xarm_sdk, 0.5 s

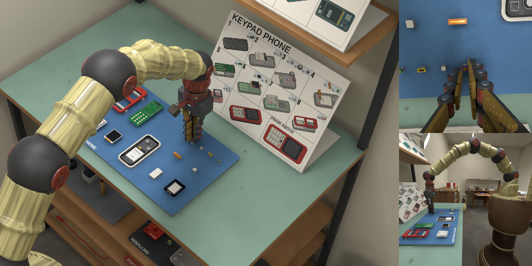R 742 156 41, 0 0 -100, -2 100 0, 9. Camera -156 -689 1502, 48 44 -76, 70 -71 3
arm.set_servo_cartesian([741.7, 156.4, 40.9, 179.7, 0.2, -178.6])
arm.set_gripper_position(55)

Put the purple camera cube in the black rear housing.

arm.set_servo_cartesian([685.8, 200.3, 62.0, 179.9, 0.0, -178.6])
arm.set_gripper_position(51)
